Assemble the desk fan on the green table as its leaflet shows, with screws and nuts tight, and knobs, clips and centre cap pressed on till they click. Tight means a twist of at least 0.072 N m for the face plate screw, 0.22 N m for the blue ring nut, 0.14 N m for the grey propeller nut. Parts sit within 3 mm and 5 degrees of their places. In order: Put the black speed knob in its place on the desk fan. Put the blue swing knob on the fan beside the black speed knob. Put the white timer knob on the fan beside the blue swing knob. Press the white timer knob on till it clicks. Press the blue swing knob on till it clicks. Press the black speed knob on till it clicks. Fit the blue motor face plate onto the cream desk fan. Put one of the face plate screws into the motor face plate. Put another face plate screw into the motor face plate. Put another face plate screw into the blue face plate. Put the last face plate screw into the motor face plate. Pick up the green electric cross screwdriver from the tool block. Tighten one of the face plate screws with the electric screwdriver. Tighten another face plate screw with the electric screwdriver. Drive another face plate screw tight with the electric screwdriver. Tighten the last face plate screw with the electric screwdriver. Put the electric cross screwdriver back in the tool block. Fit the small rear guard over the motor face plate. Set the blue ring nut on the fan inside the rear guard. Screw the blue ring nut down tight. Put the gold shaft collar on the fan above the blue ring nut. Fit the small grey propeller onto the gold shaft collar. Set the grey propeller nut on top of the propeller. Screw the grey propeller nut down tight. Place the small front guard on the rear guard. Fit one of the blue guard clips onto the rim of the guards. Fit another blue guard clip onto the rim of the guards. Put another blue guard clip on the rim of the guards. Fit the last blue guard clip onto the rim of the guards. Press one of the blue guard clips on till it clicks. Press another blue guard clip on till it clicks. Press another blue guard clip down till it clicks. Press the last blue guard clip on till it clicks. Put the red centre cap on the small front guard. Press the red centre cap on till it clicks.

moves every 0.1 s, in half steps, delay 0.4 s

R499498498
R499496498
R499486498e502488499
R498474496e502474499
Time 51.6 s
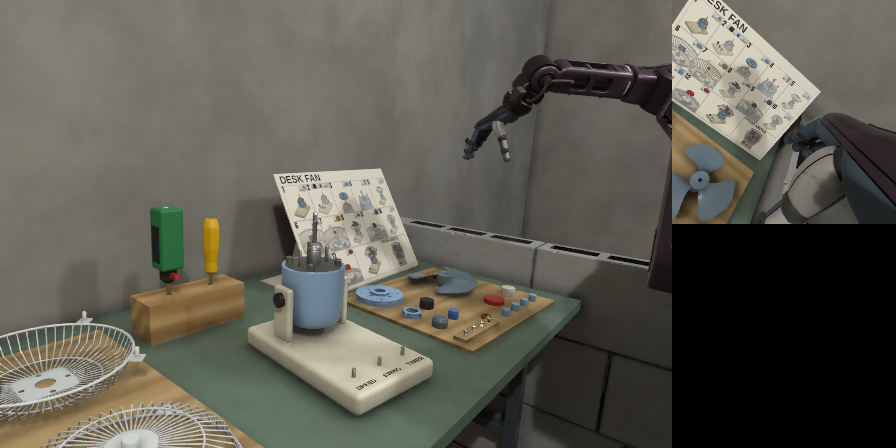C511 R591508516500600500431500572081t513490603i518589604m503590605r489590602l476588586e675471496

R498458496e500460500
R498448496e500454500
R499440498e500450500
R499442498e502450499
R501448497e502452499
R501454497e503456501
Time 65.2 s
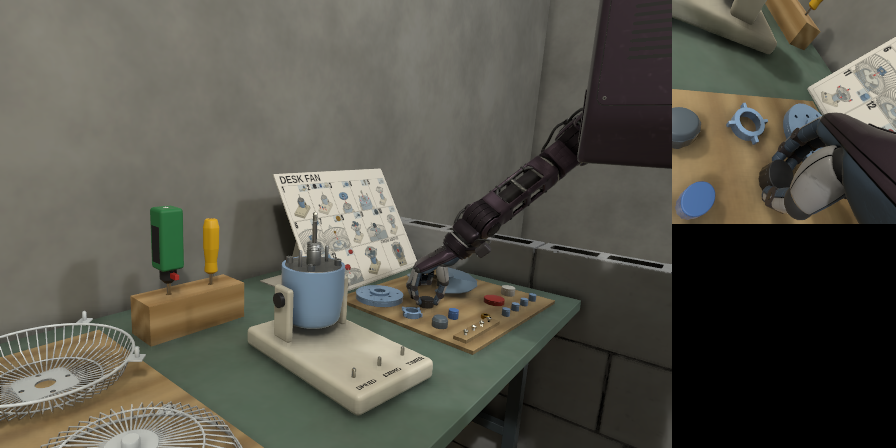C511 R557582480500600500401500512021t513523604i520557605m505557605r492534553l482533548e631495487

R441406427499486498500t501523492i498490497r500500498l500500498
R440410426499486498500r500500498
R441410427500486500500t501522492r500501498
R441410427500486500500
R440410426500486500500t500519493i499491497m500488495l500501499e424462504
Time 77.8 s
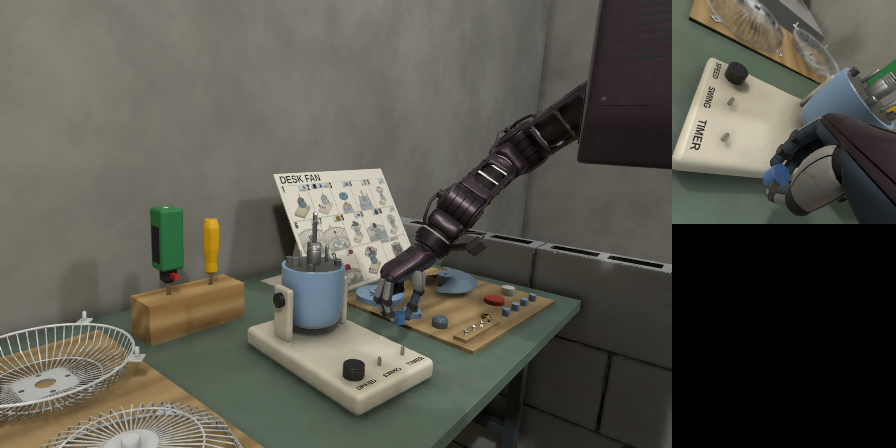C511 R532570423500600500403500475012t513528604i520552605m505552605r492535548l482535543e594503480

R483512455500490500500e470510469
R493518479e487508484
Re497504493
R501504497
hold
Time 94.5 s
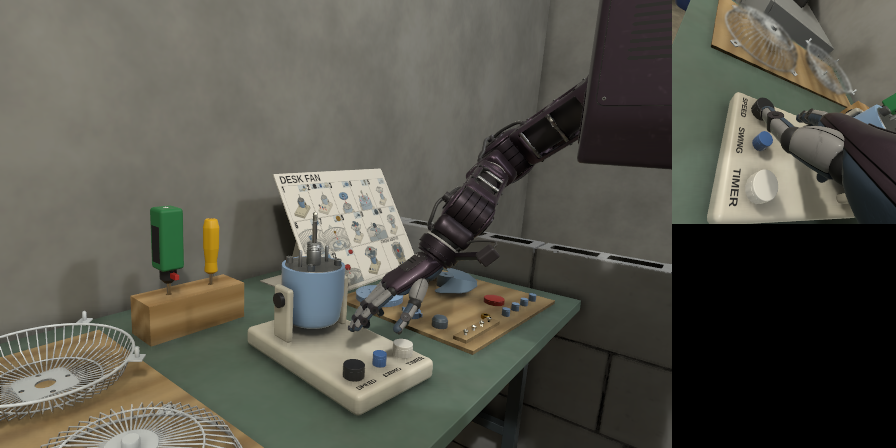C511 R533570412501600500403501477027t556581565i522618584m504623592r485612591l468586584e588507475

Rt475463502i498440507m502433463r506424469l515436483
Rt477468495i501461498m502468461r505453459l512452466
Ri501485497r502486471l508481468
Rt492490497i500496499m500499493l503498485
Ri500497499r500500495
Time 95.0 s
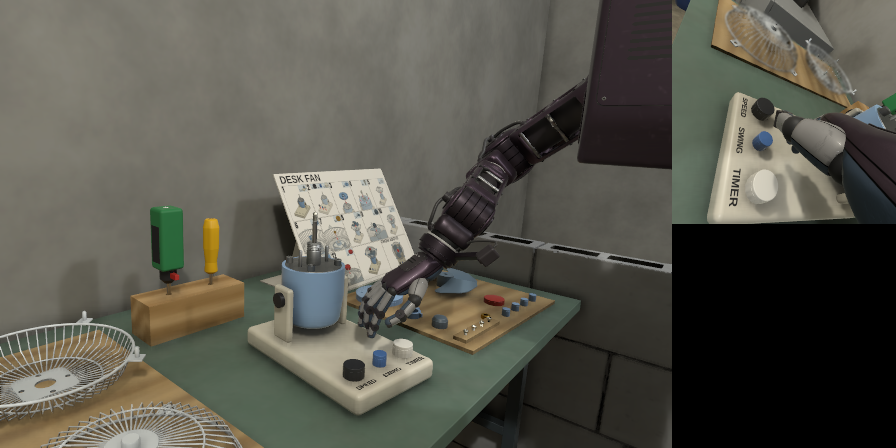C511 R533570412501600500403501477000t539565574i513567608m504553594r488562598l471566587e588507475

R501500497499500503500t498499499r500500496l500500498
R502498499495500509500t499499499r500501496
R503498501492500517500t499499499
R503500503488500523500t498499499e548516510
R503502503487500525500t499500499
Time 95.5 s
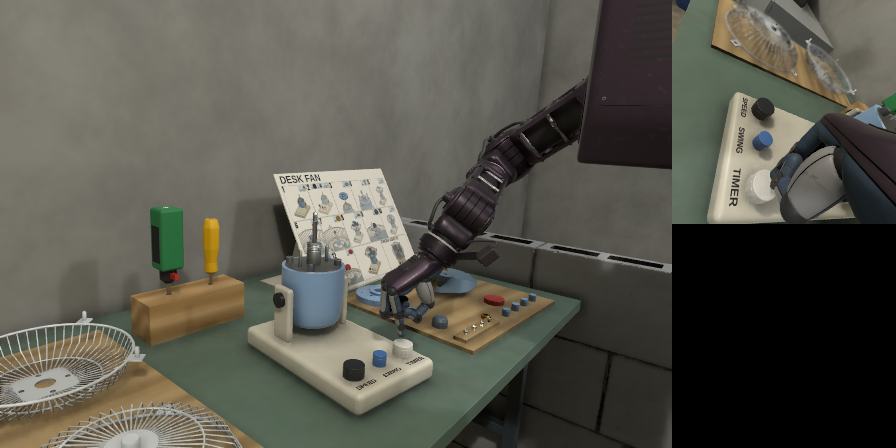C511 R533570412501600500403500477000t520538569i514541605m505537563r492533558l481533551e589507475

R505502502485500526500
R503502503487500525500
R503500503488500523500
R503504501490500517500
R502506499494500511500
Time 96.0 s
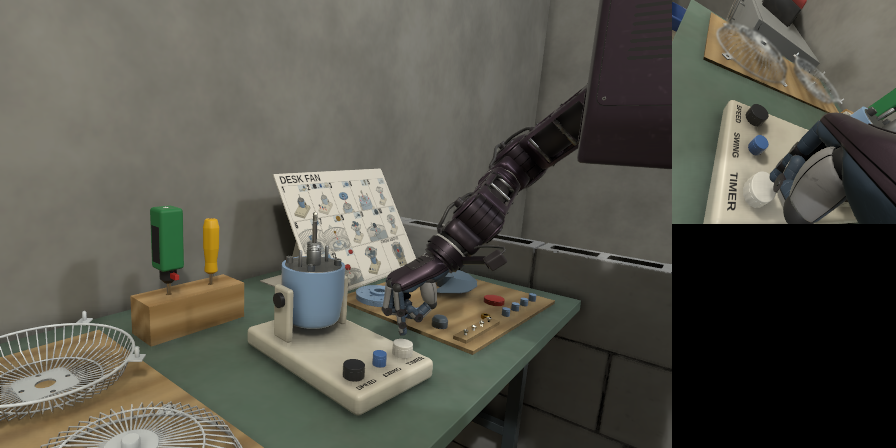C511 R534570413485599492404484478000t518537568i514540605m505537563r491534555l481532550e599511476

R500508500497500508500
hold
hold
R499500498
hold
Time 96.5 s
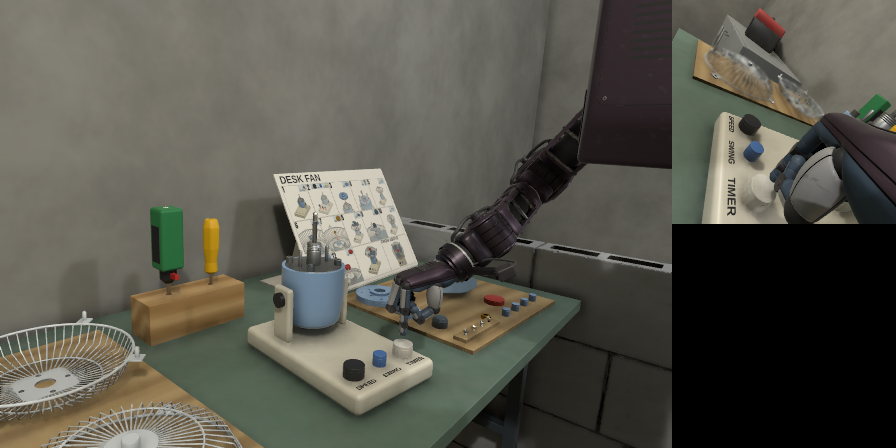C511 R534571413471594484407468479000t518537567i514540605m505537563r491534555l481532550e609516475

R499502498
R499510498
R501518497
R501522497
R501520497
R499518498
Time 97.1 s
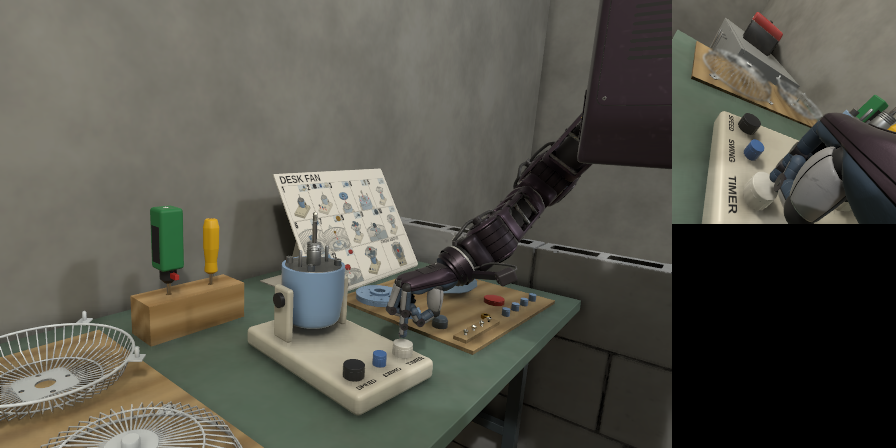C511 R534572413470594483408467480000t518537567i514540605m505537563r491534555l481532550e610517475

R499522498
R499524498
R499526498i500501500
R499528498
hold
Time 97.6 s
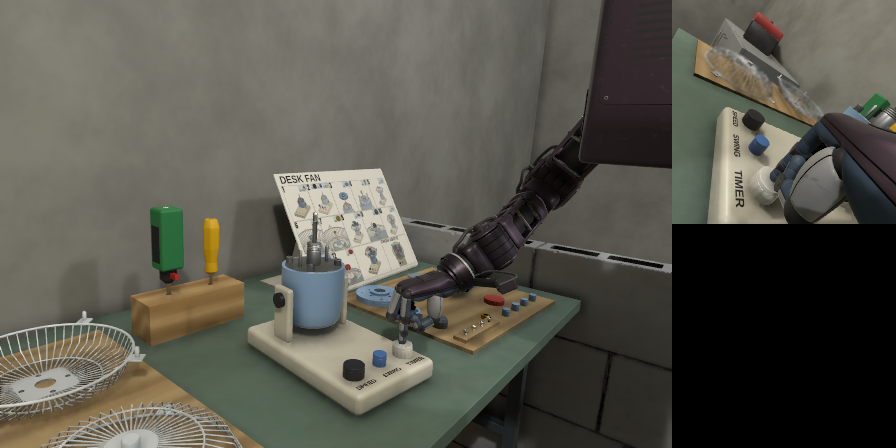C511 R534574413469594483408466479000t518537567i515540604m505537563r491534555l481532550e610518473

Ri500502501
Ri499503501
hold
Ri500501500
R499528498i500502501
hold
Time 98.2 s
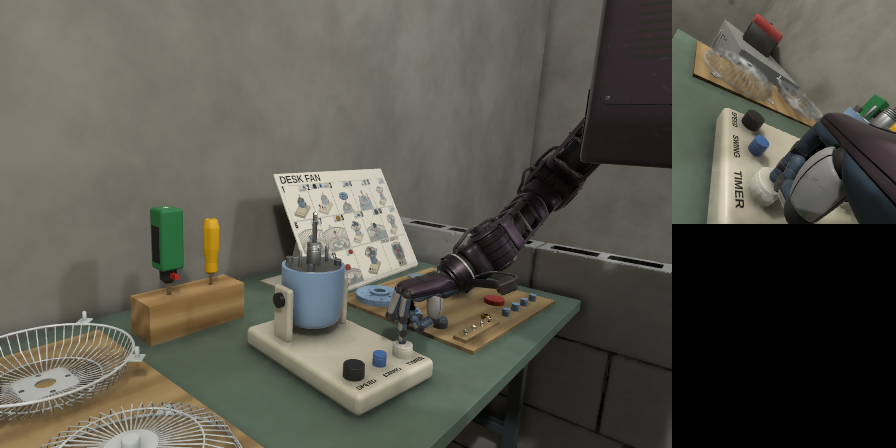C511 R534574413468593483409465479000t518537567i515540604m505537563r491534555l481532550e611519473

hold
R491496493
R482492484
R464486467
R459484459i500499500
R462486462
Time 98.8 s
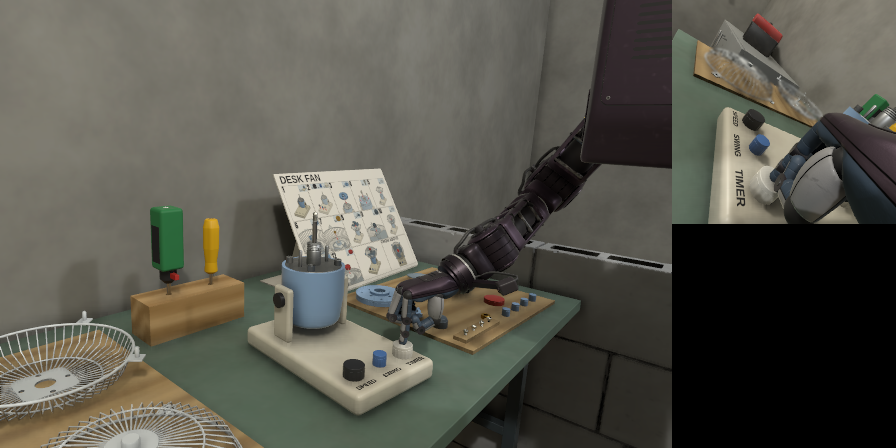C511 R534574413469594483408466480000t518537567i514541605m505537563r491534555l481532550e611518473

R472494471
R485500485
hold
hold
hold
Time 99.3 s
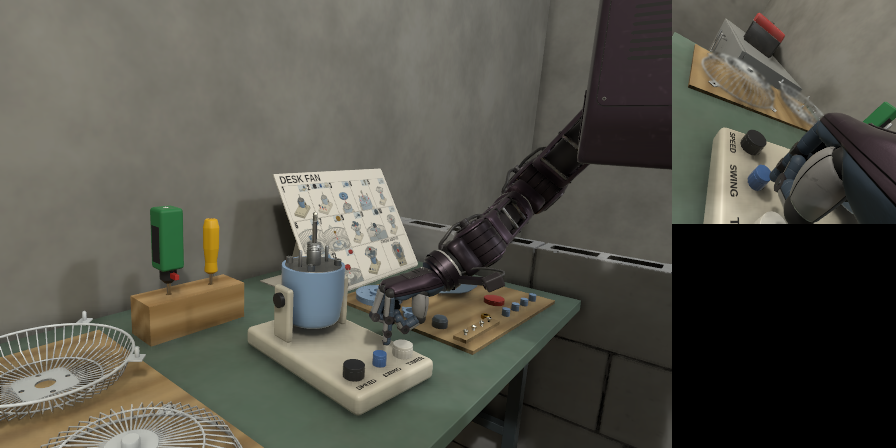C511 R526571406470594483408467479000t518537567i515540605m505537563r491534555l481532550e601520469

hold
hold
R499502498
R502504499e496496502
hold
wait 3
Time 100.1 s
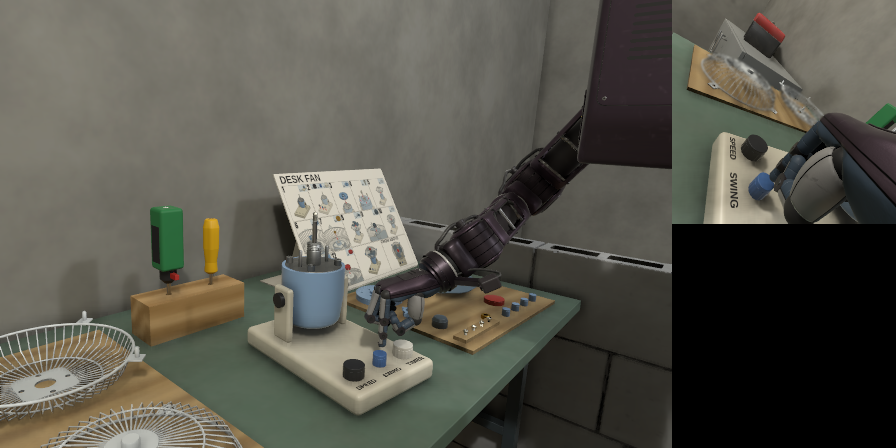C511 R525572405470594483408467480000t518537567i515540605m505537563r491534555l481532550e600520469

R496504495
R491510493
R491516493
R493518494
R498518496
R501520497
R502524499
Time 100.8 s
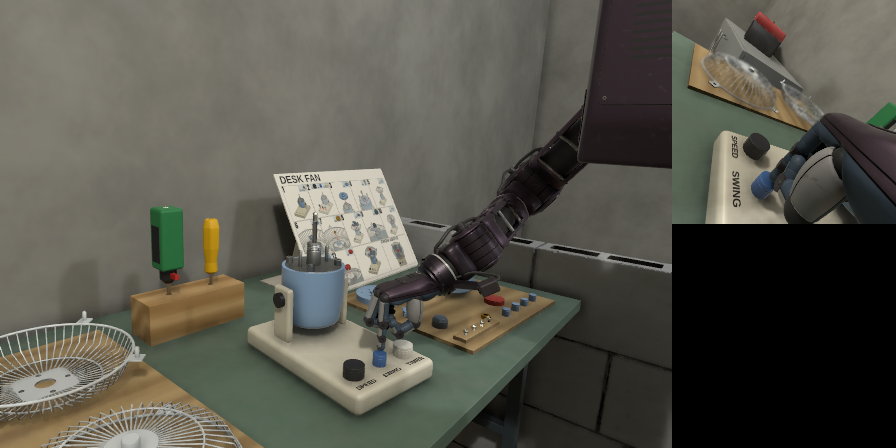C511 R524573405470594483408467479000t518537567i515540605m505537563r491534555l481532550e599521468

R500526500
R500528500
hold
R499530498
hold
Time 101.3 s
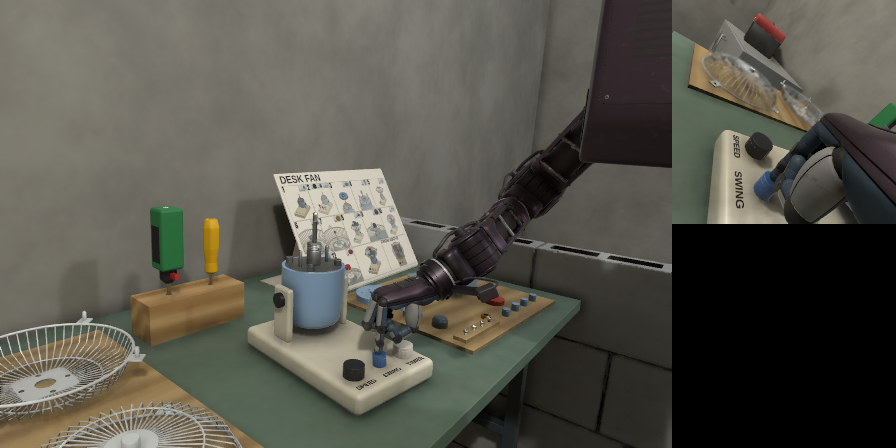C511 R524574404469593483408466479000t518537567i514541605m505537563r491534555l481532550e600522467

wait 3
R499530498
R498530496
R499532494
hold
R504532494
R504530494
R504530494
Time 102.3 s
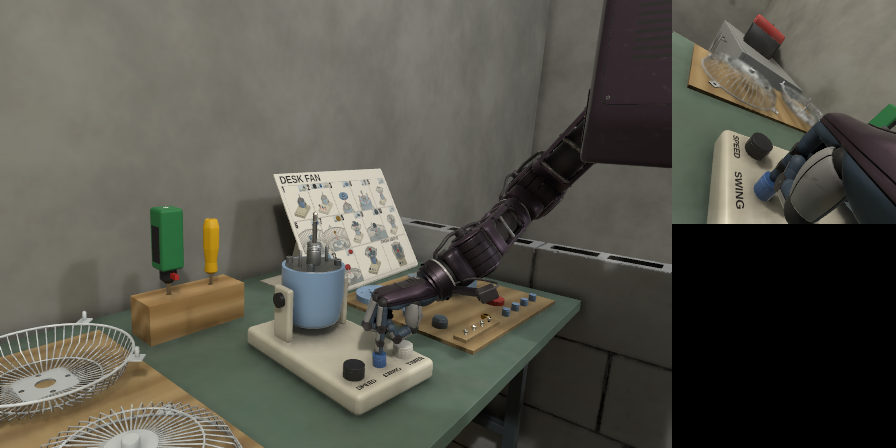C511 R524574404468593483409465479000t518537567i515540604m505537563r491534555l481532550e599522467

R505530496
Ri500499500
R504532498i500498499
hold
R500530500i501497499
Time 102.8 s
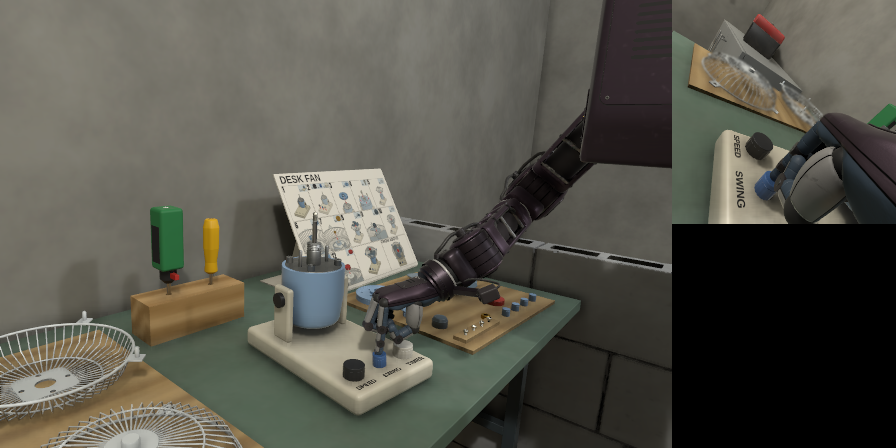C511 R525574404468593484409465479000t518537567i514542605m505537563r491534555l481532550e600522467

R500530500i500497499
R498530501
R497532499
hold
hold
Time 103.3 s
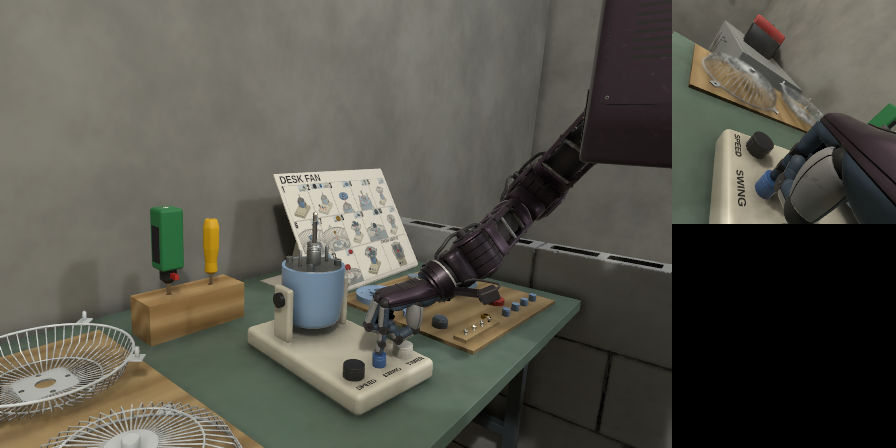C511 R525574404468593483409465479000t518537567i514541605m505537563r491534555l481532550e600522467

hold
R491500495
R486496487
R468490470
R459486461
R462486462
R473494472i500501500
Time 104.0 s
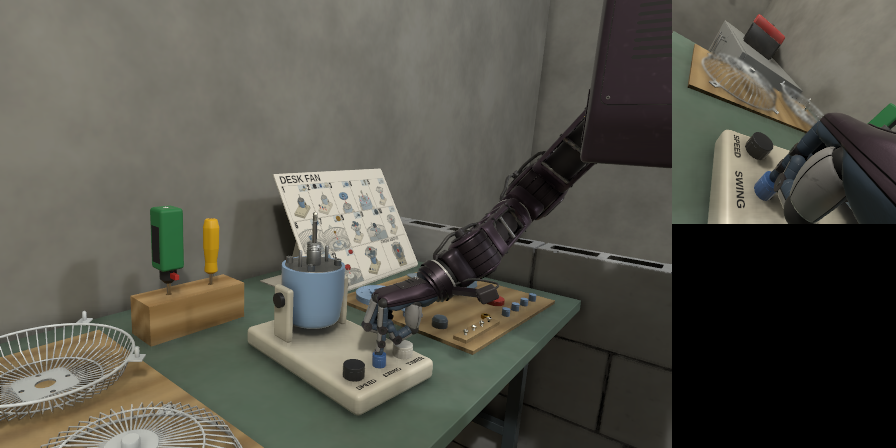C511 R524574404470594483408467480000t518537567i515539604m505537563r491534555l481532550e598522466

R487500484
hold
Ri499503501
R499500498
Ri500501501
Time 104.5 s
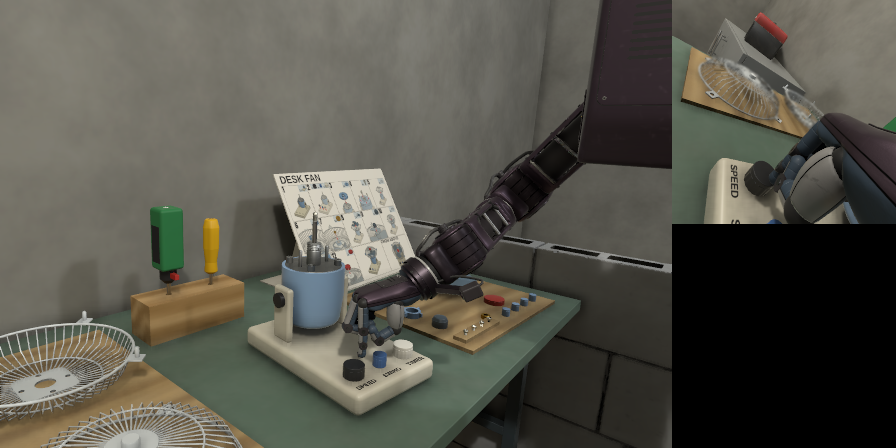C511 R516572397470594483408467479000t518537567i515538604m505537563r491534555l481532550e590523461

R497506497i500501500
R495512493i500501500
R494518492
R495518493
R499518498i499503501
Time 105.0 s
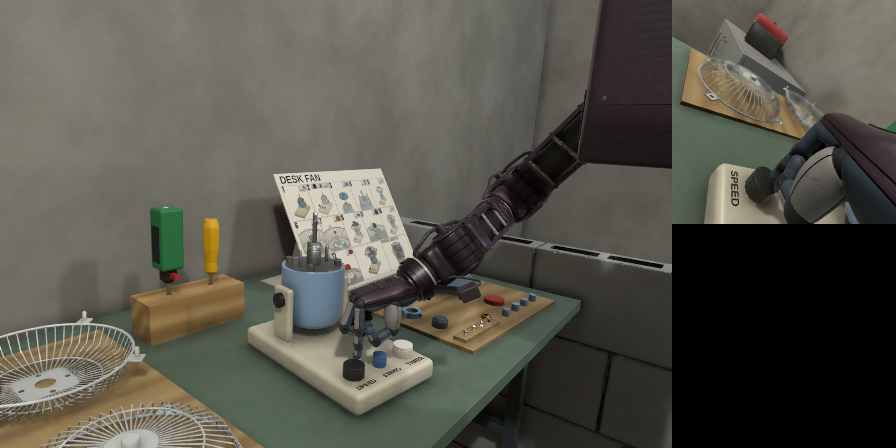C511 R516572396470594483408467480000t518537567i515539604m505537563r491534555l481532550e590523461

R502522499
R500526500
R497528499
hold
R499530498
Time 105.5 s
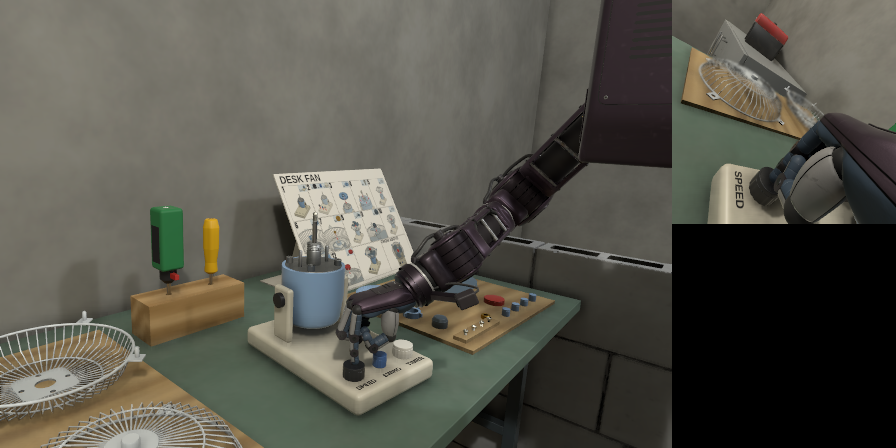C511 R515574396469594483408466479000t518537567i515540604m505537563r491534555l481532550e590524459

hold
R499532498
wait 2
R497500499
R499494498
R497484497i499504501
R502478499i500499500
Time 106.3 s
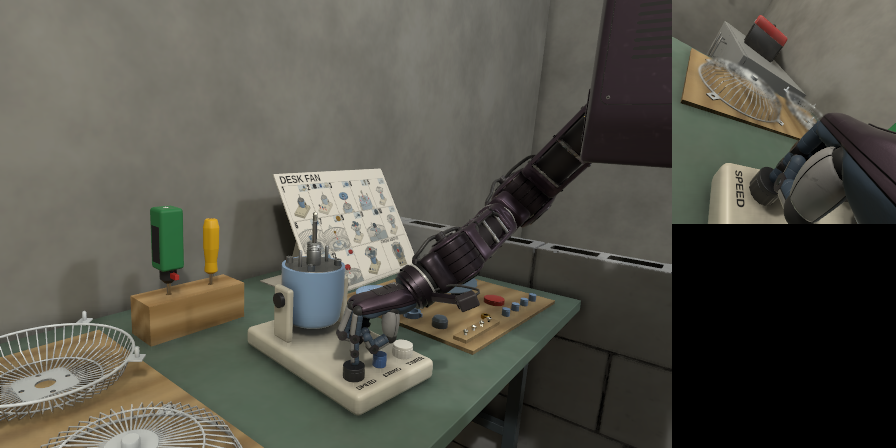C511 R515574396468593483409465479000t518537567i515539604m505537563r491534555l481532550e591525459

R503480501i501496499
Ri501496499
Ri500498499
hold
hold
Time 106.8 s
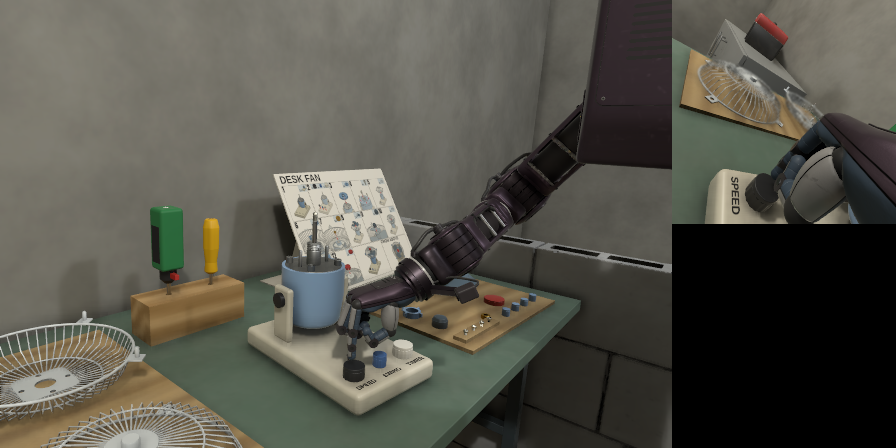C511 R515571395470594483408467480000t518537567i514542605m505537563r491534555l481532550e590523460

Rt500500502i500503501
Rt499498515i498515504
Rt497484532i498532503
Rt496464534i499542499l501500500
Rt496456522i500535496
Rt498468507
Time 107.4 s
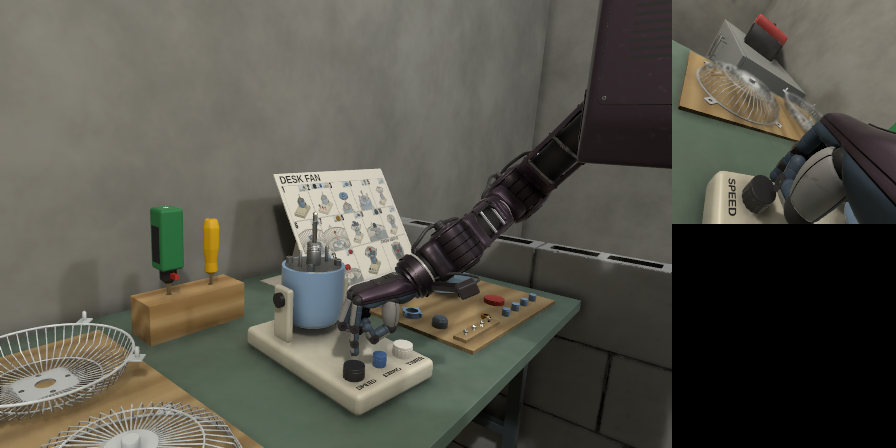C511 R515570396470594483408467480000t518537568i514541605m505537563r491534555l481532550e590523461

Rt499483499
Rt500493498
hold
R500492504t500505500i500493499
R503476518499502498500t500512496i500488492
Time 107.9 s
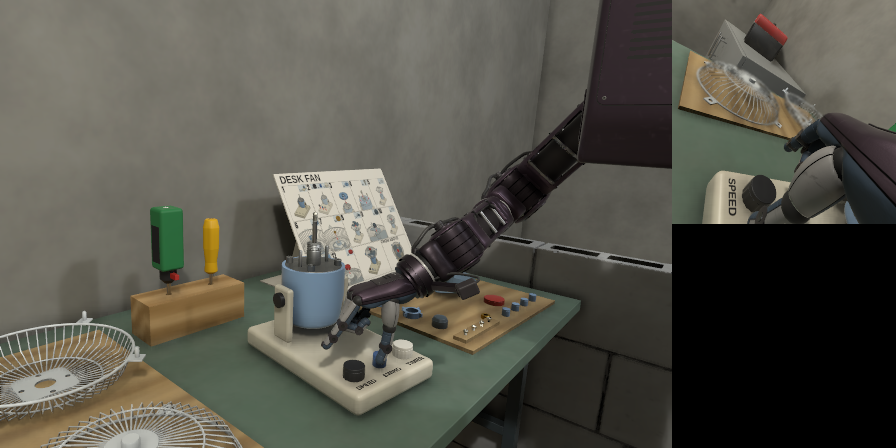C511 R515570396470594483408467480054t513495605i513585605m505537563r491534555l482532550e590523461

R505456537496504495500t500516489i500487490
R508436555495506493500t500513490i500492491e504446559
R510420570494508492500t500506498i500496500m500500499l501501499e508430570
R513412577494508492500t500502497i500497496l501500500e513420573
R511412578494508492500t499502499i500498499e521418569
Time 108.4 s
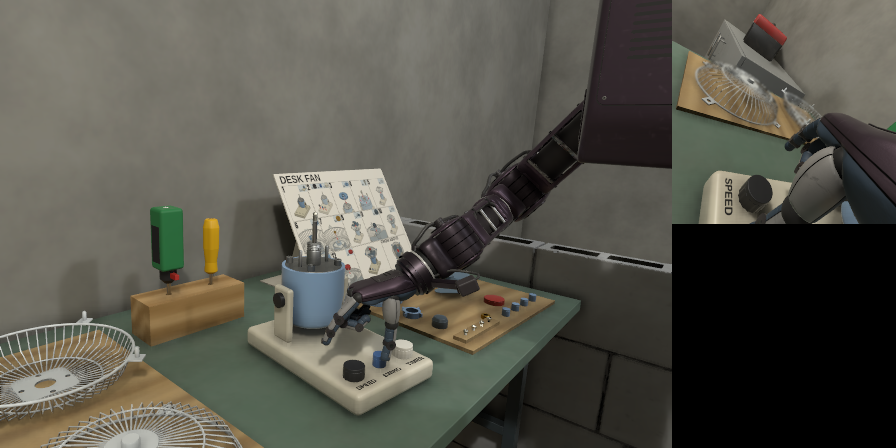C511 R515568398471594483407468480044t513499602i513576601m505537563r491534555l482532550e590520464

R511412578494508492500t500499497i500501496e524412566
R511410578494508492500t500500499i500501500
R511408578494508492500t500503500i500496499m500500499r500500499l500501499
R512412580494508492500t500501498i500499498m500500501r500500501l500501500
R514420585493508490500t500503498i500498499m501500500r500499500
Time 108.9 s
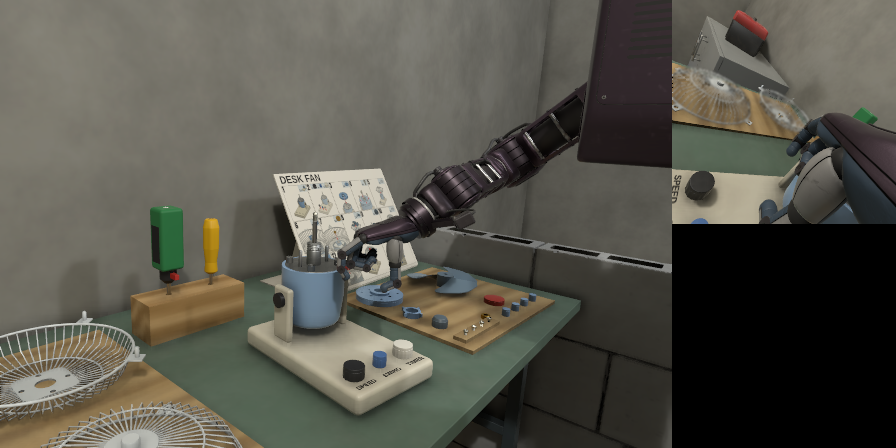C511 R518549415475595480405473488031t513509594i513569594m505537562r491534555l482532550e594502480

R516438593493508490500t500498498i500502498m500500501r500500501
R518466603493510488500l500499500
R517502606493510488500t500498499e555446516
R515536602493512488500
R514564594493510490500
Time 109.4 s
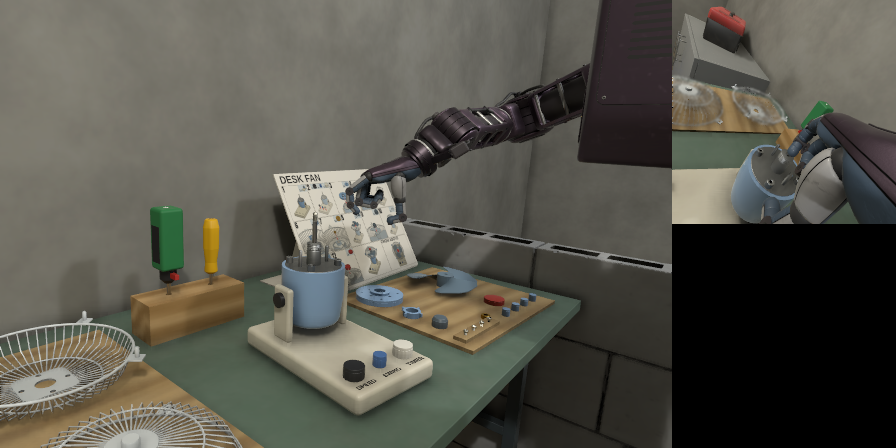C511 R522529434480595477402479496029t513511592i513568592m505537562r492534555l482533550e605481491

R514582583494510492500
R514590579496508491500
R515592576496508491500
R513590577496508491500
R513590577495508493500e489534494
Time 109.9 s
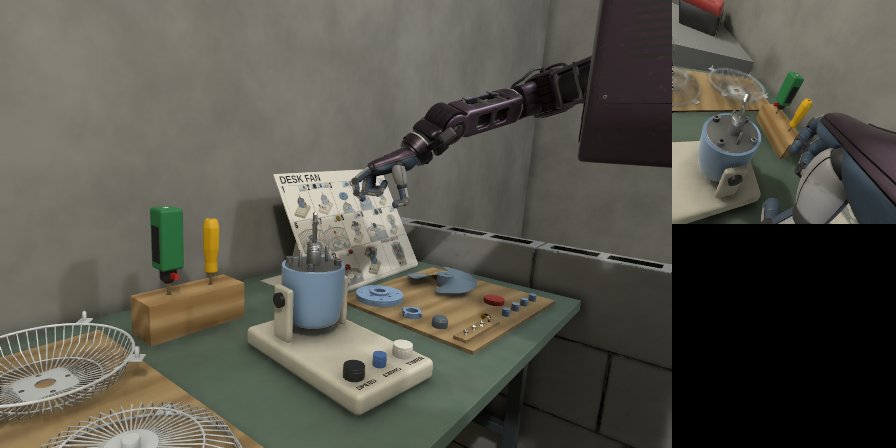C511 R526534458487595472401488505032t513509591i513569591m505537562r492534556l482532550e614475493

R513590577495508493500e503564488
R513586573495508493500
R513580566497508493500
R510570554498506494500
R508560538498504496500
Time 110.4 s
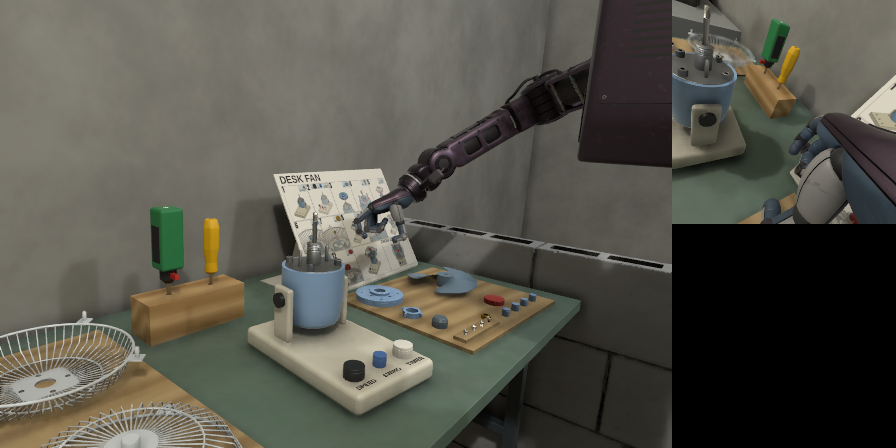C511 R529556477491595469401495511031t513509591i513569591m505537562r492534556l482532550e612482492

R505546522
R501532508501502497500
R500516500
hold
hold
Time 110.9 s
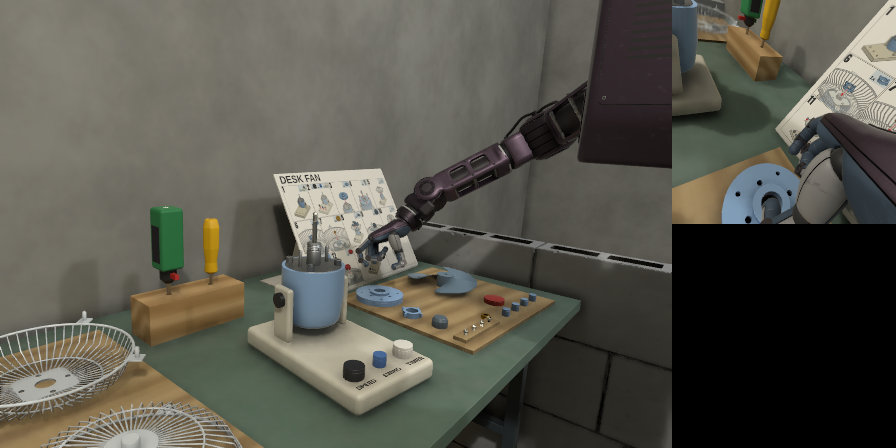C511 R532573490494594465401500516031t513509591i513569591m505537562r492534556l482532550e611498487

hold
hold
hold
hold
R501496497
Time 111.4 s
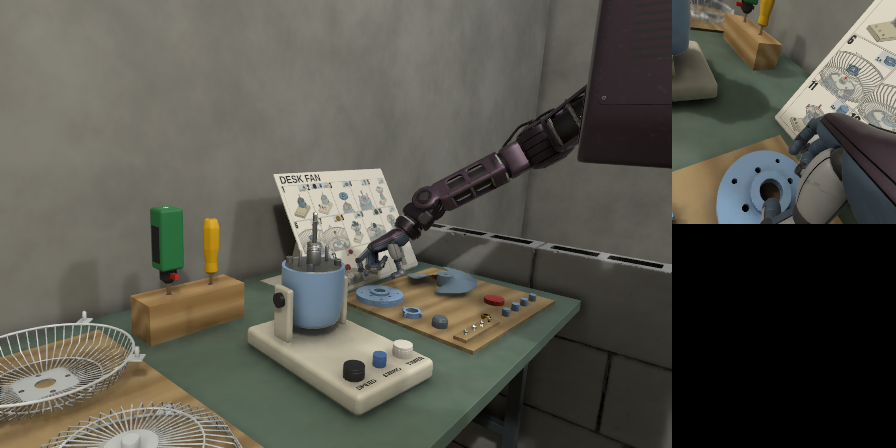C511 R532576491495594466401501517031t513509591i513569591m505537562r492534556l482532550e610499486

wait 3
R498500496
R498506496
R500510496
R501512497
R501512497
R501512497
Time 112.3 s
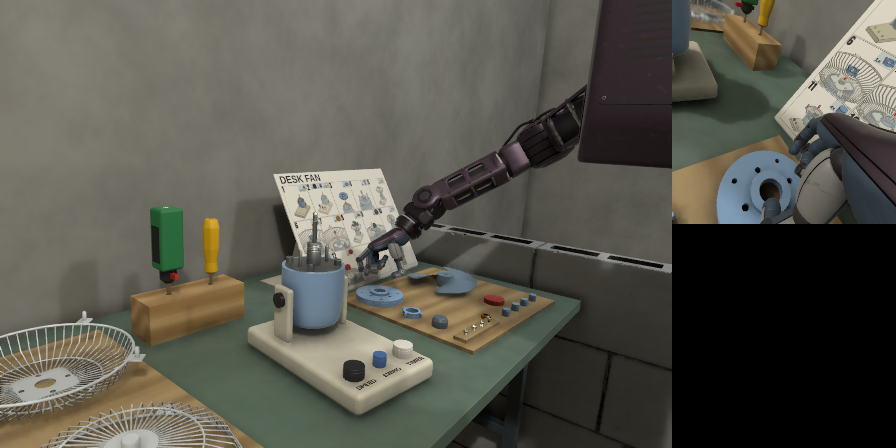C511 R532576491495594466401501517031t513509591i513569591m505537562r492534556l482532550e610499486

R500512496
R501512497
R501512497
R499512498
R499512498
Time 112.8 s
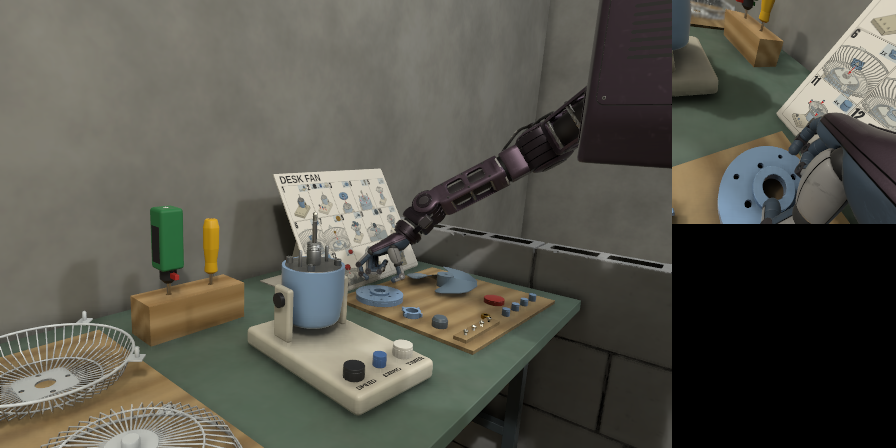C511 R532579491495594466401501517031t513509591i513569591m505537562r492534556l482532550e610502485

R499512498
R500512496
R501512497
R499512498
R499512498
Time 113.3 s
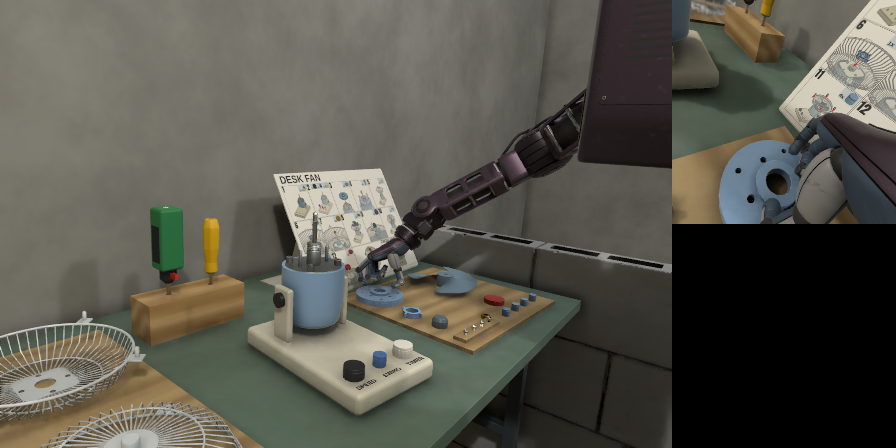C511 R532582491495594466401501517031t513509591i513569591m505537562r492534556l482532550e609504483

R501510497
R501498497t499500500
hold
hold
hold
